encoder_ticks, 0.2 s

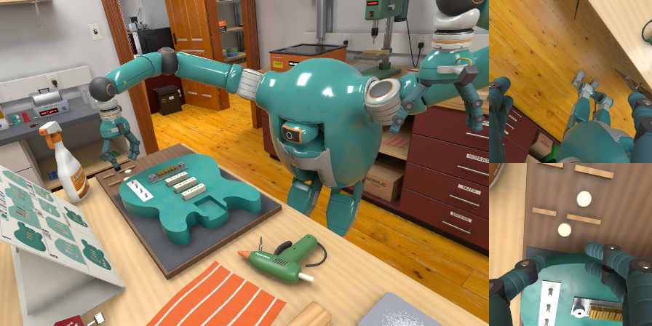R joints 135 89 -113 83 -70 85 17, 527 -450 976, -1 -4 -100, -100 2 1, 43, tips 0 -36 146, 12 24 147, -12 24 147. L joints 85 124 -24 119 -47 110 -23, 286 380 1134, 0 1 -100, 50 -87 0, 126, tips 0 75 145, 12 -74 147, -12 -74 147. Torso joints 405. Base. Camera 959 438 1397, -67 -57 -48, -60 79 -11
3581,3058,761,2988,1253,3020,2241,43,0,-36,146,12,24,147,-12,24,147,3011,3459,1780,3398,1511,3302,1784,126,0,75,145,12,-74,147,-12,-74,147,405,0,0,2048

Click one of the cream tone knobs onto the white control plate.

3570,3091,766,2981,1248,3023,2181,30,0,-24,146,12,22,147,-12,22,147,3011,3459,1781,3399,1512,3303,1784,126,0,75,145,12,-74,147,-12,-74,147,405,0,0,2048
